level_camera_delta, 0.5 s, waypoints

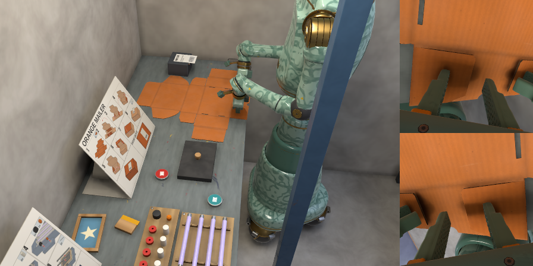R 208 1136 1571, -8 91 -42, 16 42 89, 44. L 190 1137 1461, 6 91 42, 16 -42 89, 44. Base. Camera 1968, 0 67 74, 100 -1 0

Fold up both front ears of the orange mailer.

R505457530504500499501 L496483475485493527501
